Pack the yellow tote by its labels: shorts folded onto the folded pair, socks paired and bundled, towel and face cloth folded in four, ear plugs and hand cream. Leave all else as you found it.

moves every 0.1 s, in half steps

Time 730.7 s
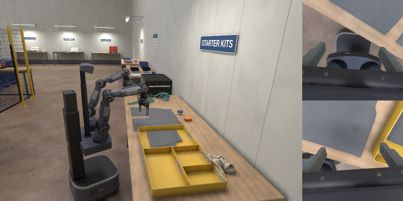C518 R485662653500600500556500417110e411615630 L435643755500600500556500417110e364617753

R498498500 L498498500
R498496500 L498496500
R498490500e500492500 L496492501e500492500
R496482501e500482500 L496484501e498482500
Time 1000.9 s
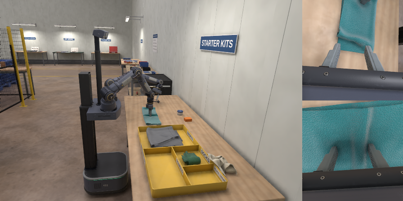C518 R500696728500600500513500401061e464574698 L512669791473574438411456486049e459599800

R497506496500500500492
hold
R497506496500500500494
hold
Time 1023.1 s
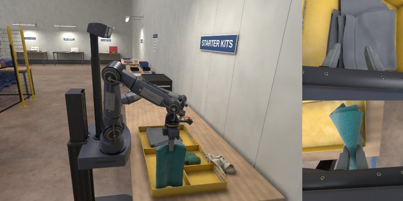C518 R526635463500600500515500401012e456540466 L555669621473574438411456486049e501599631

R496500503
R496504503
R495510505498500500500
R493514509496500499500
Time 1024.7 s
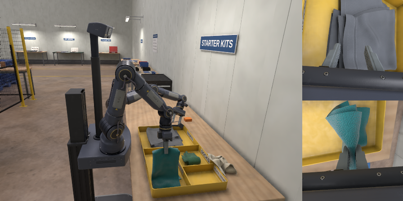C518 R522654483503598481515480403012e467539477 L555669621473574438411456486049e501599630

R493526532492500499500
R493526532491500497500
R493526530491500497500
R491528532490500500500
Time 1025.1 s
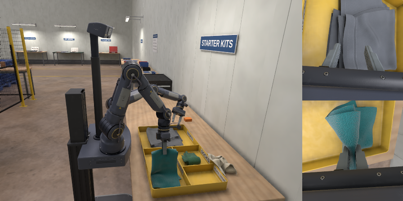C518 R521660490504596474514474405012e474540487 L555669621473574438411456486049e501599630

R491528532490500500500
R493528532491500497500
R493528530491500497500
R495528529491500497500
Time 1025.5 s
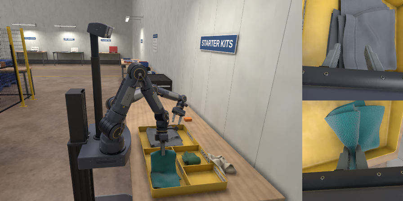C518 R519667498505594467514467407012e480543499 L555669621473574438411456486049e501599631

R495528529490498500500
R493528532490498500500
R493528532491500497500
R493526532491500497500
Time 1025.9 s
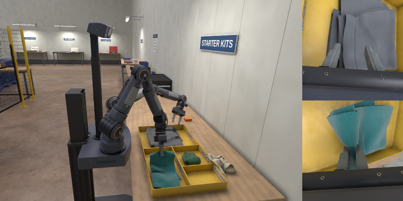C518 R518673505506592461514460409011e484547513 L555669621473574438411456486049e501599630

R493526532492500499500
R493526532492500499500
R493524532489500498500
R493524532489500498500
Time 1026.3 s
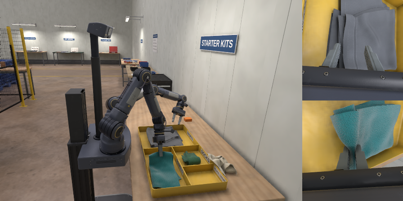C518 R517679512507589454514453413011e486553526 L555669621473574438411456486049e501599631

R493524534491500497500
R493522532492500499500
R493520530492500499500
R494518525494500499500
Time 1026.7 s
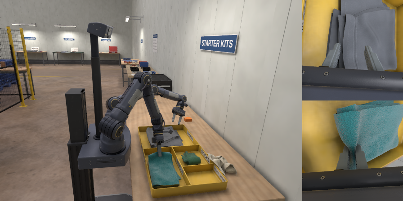C518 R516684519508585449513448416011e486560536 L555669621473574438411456486049e501599631

R495514519496500499500
R496510515496500499500
R498506511
R497502507
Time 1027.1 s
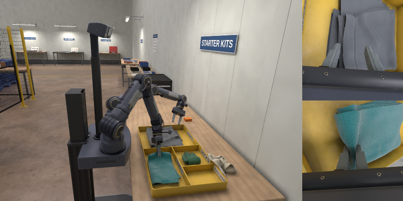C518 R516686523508584447513446417011e485563541 L555669621473574438411456486049e501599631

R498500500498500500500
hold
hold
hold
L500496490502500498503
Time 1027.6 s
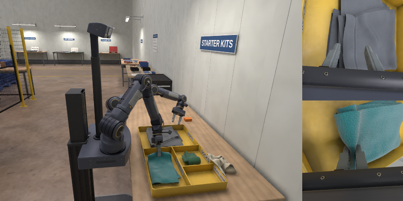C518 R516686523508584446513446417011e485564541 L555669621473574438411456486049e501599631

L503494481501502496507
L509488466503504493500
L515486453505504491512
L519482444506504489500
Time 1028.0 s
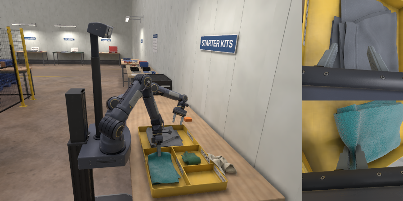C518 R516686523508584446513446417011e485564541 L557668614475576440409460487061e501594627

L523480440506506487506
L522480438506506487500
L522480436506506487505
L520480436506506487500
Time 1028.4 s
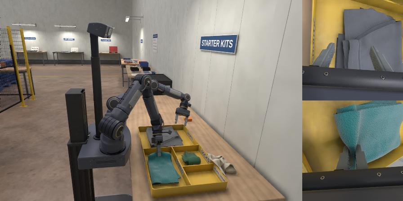C518 R516686523508584446513446417011e485564541 L562664601480581445405470490072e502587621

L522480438506506487506
L522480438506506487500
L522480436506506487505
L522480438506506487500
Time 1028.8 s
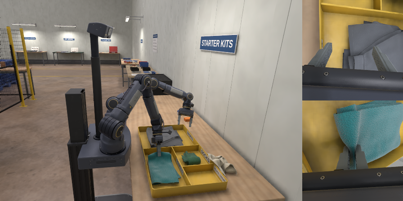C518 R516686523508584446513446417011e485564541 L567660587486585449402480493083e502582613

L522480438506506487505
L522480436504506487500
L522480436504506487506
L522480438506506487500
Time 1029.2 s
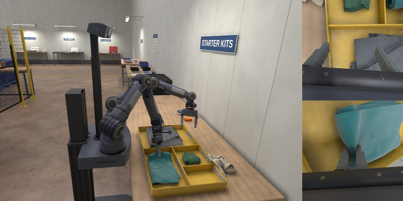C518 R516686523508584446513446417011e485564541 L573656573492588453401489498094e503580605

L520480438506506487504
L519482444506504489500
L516484451505504491500e505502459
L512488464503504493500
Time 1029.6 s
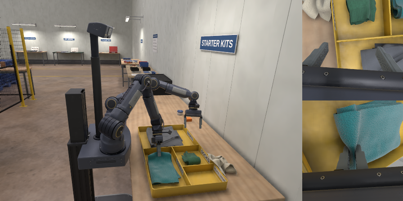C518 R516686523508584446513446417011e485564541 L577652561497590457400498501098e504579596

L506492477501502494500
L500496490
hold
hold
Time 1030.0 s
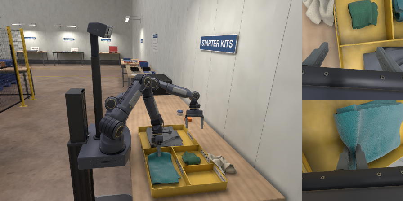C518 R516686523508584446513446417011e485564541 L579651558499591458400500502098e503579594

L498500500
R498498500500500500510
R498498500500500500503
R498498498500500498523
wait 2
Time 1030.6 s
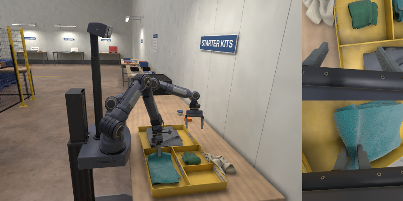C518 R516686523509584447513446417026e485564541 L579651558499591458400500502098e504579594

hold
R498500500500500500514
hold
hold
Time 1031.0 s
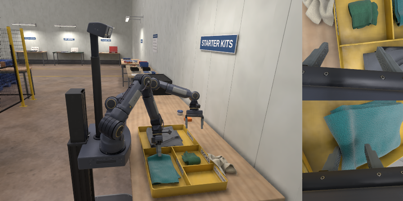C518 R515686523509584446513446417048e485564542 L579651558499591458400500502098e504579594

hold
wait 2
R499490504
R496478511
R495470517
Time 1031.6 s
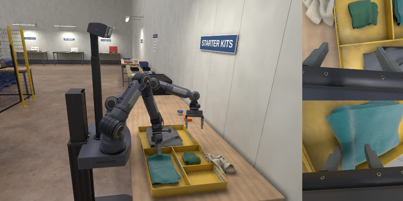C518 R515683524509584446513446417048e484562541 L579651558499591458400500502098e504579594

R495464521
R496462523
R495460521
R495460519
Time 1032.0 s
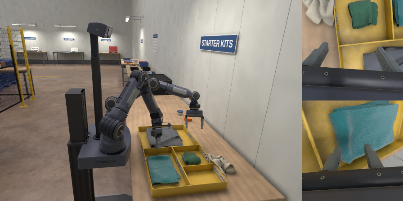C518 R515675529509584447513446417048e480557537 L579651558499591458400500502098e504579594

R495462519
R494468515
R496474511
R497486507
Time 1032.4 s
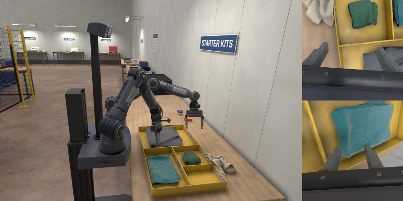C518 R514669533509584447513446417048e477554535 L579651558499591458400500502098e504579594

hold
hold
hold
R501496496500498500500
R505494493502496500500
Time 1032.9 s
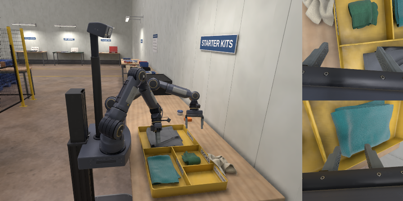C518 R514668533509584446513446417048e477554534 L579651558499591458400500502098e504579594

R509488491506492501500
R512484488508490501500
R520478485510486500500
R525474480512480500500
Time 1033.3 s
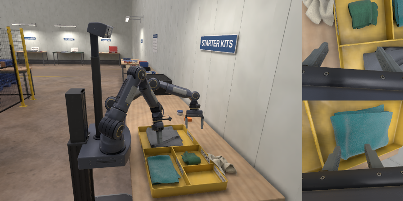C518 R517665530512587452520451415048e477550528 L579651558499591458400500502098e504579594

R530470475514478500500
R534468474516476499500
R536470474516474501500
R538474472516472501500
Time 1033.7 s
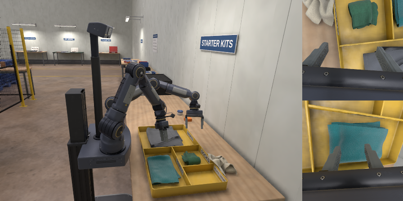C518 R525659525519592466536461415048e476544513 L579651558499591458400500502098e504579594

R538480472516474499500
R538484472516474499500
R540486471516472501500
R540490469514474502500
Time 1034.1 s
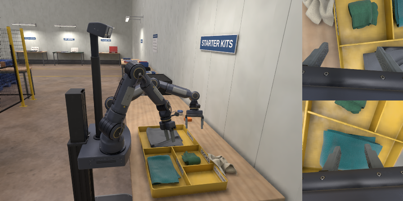C518 R534655519524596482554472421048e477541497 L579651558499591458400500502098e504579594

R543490467514474500500
R545490464514472500500
R545490462514472500500
R545490462514472500500
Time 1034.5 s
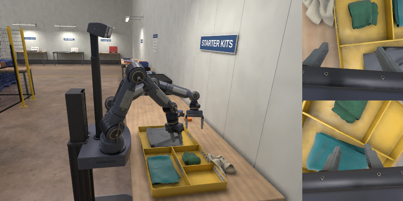C518 R544653511525597498569480431048e479542484 L579651558499591458400500502098e504579594

R547492464514472500500
R547494466514472500500
R546494468514472500500
R546494470514470500500
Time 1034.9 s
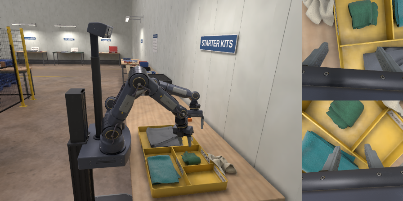C518 R555652503524596514582488445048e483547472 L579651558499591458400500502098e504579594

R545494475514472500500
R545496479514472500500
R542498483514472502500
R542498487514472502500
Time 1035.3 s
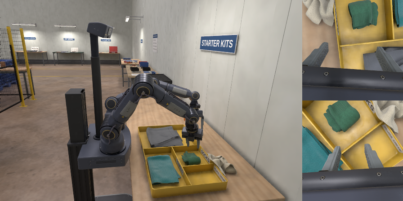C518 R564652498519594527592493461048e490554463 L579651558499591458400500502098e503579594

R543500489514472500500
R543502491514472500500
R543504491512474502500
R543504491512474502500
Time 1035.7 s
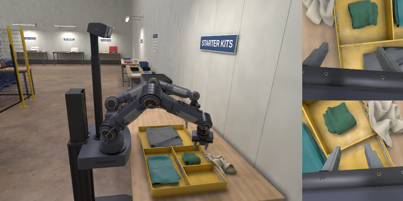C518 R575652495509590542599498483048e500565458 L579651558499591458400500502098e503579594

R546506495514472502500
R544508497514472502500
R540510498512476500500
R536508500512480500503
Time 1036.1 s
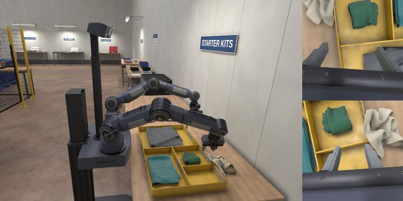C518 R585654494498585552600500503048e511580457 L579651558499591458400500502098e503579594

R529506501510482500500
R521506503506486501500
R513504504504492499500
R507502503502496500500
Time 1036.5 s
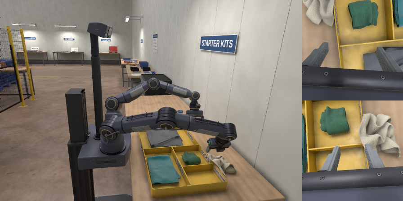C518 R591656494492582557599500514051e518592461 L579651558499591458400500502098e503579594

R500498502500498500500
hold
hold
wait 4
R496498503
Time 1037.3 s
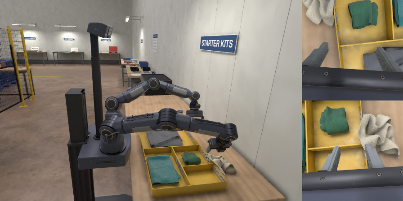C518 R591656494491582557599500515051e519593461 L579651558499591458400500502098e503579594

R497498505
hold
hold
hold
B502496500
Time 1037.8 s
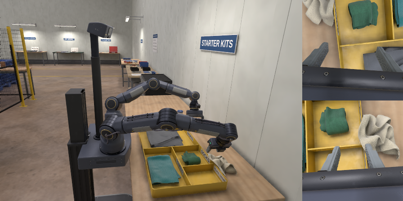C518 R591656494491582557599500515051e519593461 L579651558499591458400500502098e503579594

B508486500
R498498498 B517473500
B523463501
B526458501
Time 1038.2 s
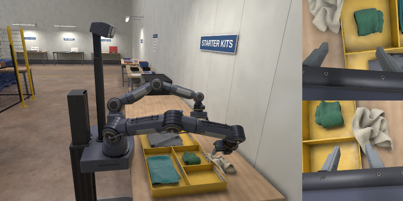C518 R599656485491582556599500515051e527593452 L587651549499591457400500502098e512579585

B525459500
B520467500
B513479500
hold
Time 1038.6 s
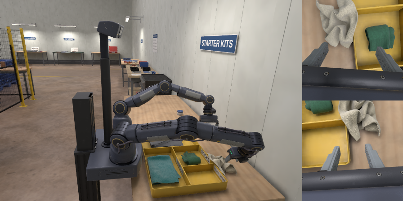C518 R610656472491582557599500515051e538592439 L598651536499591458400500502098e522578572

hold
hold
hold
hold
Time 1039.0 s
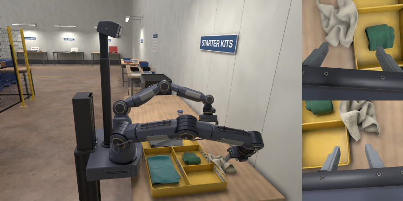C518 R610655472491582557599500515051e538592439 L598651536499591458400500502098e522579572

hold
hold
R497502505498500498500 L499502504500500500497
R499506508494498499497 L503510506500498500500
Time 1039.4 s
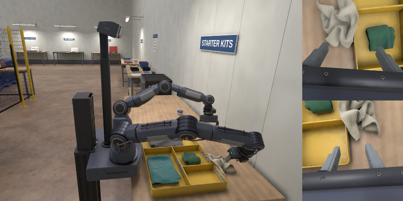C518 R610656472491582556599500515051e538592439 L598651536499591458400500502098e523579572

R504514514489496498500 L508520511502496500500
R505520517485496496500 L510526515502494500500
R505524519483496497500 L510532515502494500479
R503524518483496497500 L510534513504494499468
